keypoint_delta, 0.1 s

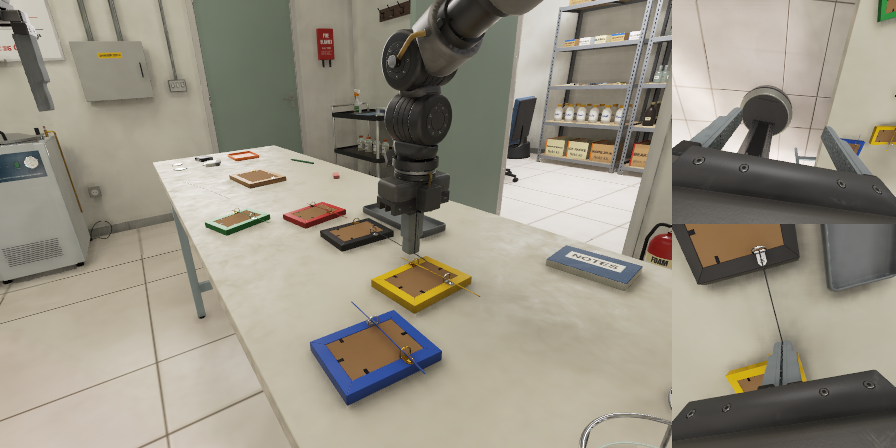R 112 263 548, -2 100 4, 87 0 49, 1. L -377 -2 390, 0 100 0, 93 0 36, 110. Camera 293, -2 37 93, 100 6 0

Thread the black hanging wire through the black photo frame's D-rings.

R491499512498501500506501504 L500500500
